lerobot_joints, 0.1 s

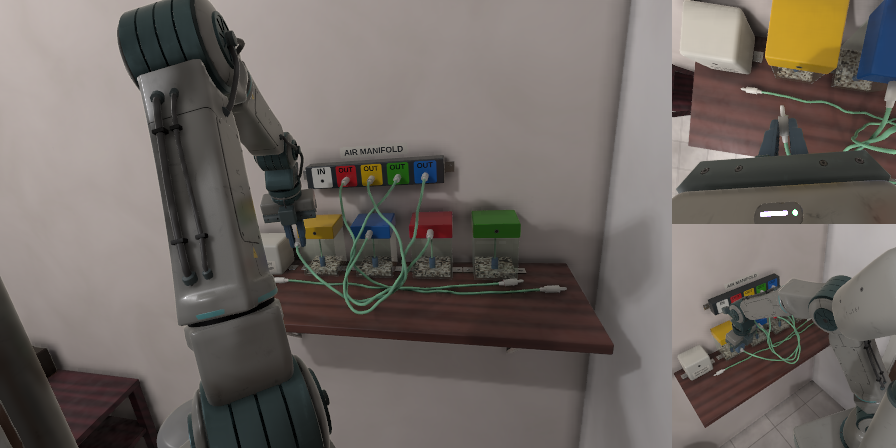R joints -59 20 -25 105 11 41 -5, 476 331 139, 24 16 -96, 57 -82 1, 13. Torso joints 452. Camera -108 -260 459, 73 59 -33, 59 -80 -12
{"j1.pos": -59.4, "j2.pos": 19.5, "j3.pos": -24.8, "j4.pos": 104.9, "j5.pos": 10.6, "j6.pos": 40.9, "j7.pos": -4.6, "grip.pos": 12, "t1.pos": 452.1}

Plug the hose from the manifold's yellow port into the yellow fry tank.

{"j1.pos": -61.7, "j2.pos": 21.7, "j3.pos": -27.8, "j4.pos": 102.9, "j5.pos": 9.4, "j6.pos": 40.7, "j7.pos": 5.3, "grip.pos": 0, "t1.pos": 452.1}
